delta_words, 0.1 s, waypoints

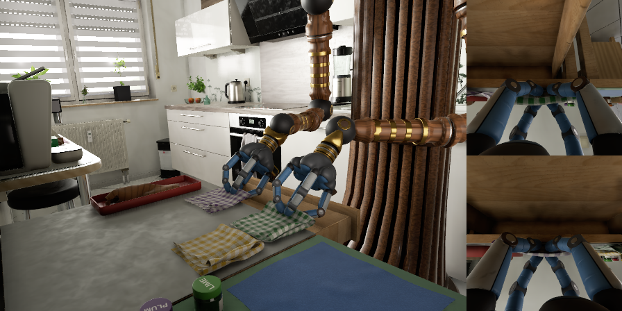R -17 322 930, -62 64 -46, 6 -54 -84, 17, tips 0 -21 174, 16 0 172, 0 16 172, -17 0 172. L 118 322 749, -61 64 -46, 79 54 -30, 17, tips 0 21 173, 17 0 172, 0 -15 171, -15 0 171. Base. Camera 1100, -1 22 98, 100 5 0

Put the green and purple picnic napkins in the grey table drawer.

R right 1 tipaway 0 close 6t500503499i497500499m500496499r503500499 L right 1 away 1 close 4t500499500i498500500m500502500r502500500 B500500500
